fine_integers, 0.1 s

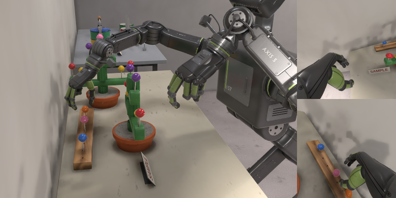R 633 -213 144, 0 0 -100, 96 27 0, 52, tips 15 13 124, 24 80 126, 6 81 125, -10 40 66, -22 39 59. L 421 244 319, 3 -18 -98, -99 -16 0, 49, tips 15 -15 124, 24 -79 125, 7 -79 126, -10 -40 66, -21 -39 60. Base. Camera 754 917 640, -30 -87 -40, -95 32 0
63264,-21298,14399,18985,24981,-6,5213,1486,1335,12431,2377,8030,12568,604,8065,12541,-989,4027,6558,-2170,3868,5949,42127,24363,31936,22997,-19496,2070,4868,1509,-1493,12443,2357,-7863,12513,685,-7860,12562,-966,-4011,6604,-2145,-3915,5961,0,0,0

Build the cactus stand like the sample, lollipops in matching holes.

63288,-21122,13712,19067,24971,18,5100,1493,1622,12431,2376,7788,12569,602,7817,12539,-995,4081,6504,-2106,3944,5875,42149,24376,31903,22993,-19492,2068,4914,1517,-1461,12447,2354,-7866,12511,683,-7873,12566,-969,-4089,6589,-2096,-3923,5918,-12,-4,2
